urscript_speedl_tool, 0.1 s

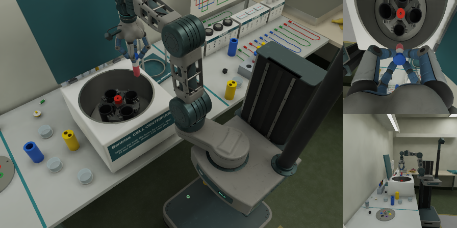R -157 686 877, 0 100 0, -2 0 100, 30, tips 0 -25 157, 24 0 157, 0 23 157, -25 0 157. Base. Camera 1053, -1 77 64, 100 1 0

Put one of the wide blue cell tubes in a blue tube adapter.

speedl(in_tool([0.000, 0.000, 0.000, 0.00, 0.00, 0.00]), a=5)
rq_move(233)
set_thumb([0.000, 0.000, 0.000])
set_index([0.000, 0.000, 0.000])
set_middle([0.000, 0.000, 0.000])
set_ring([0.000, 0.000, 0.000])
set_base([0.311, 0.000, 0.01])
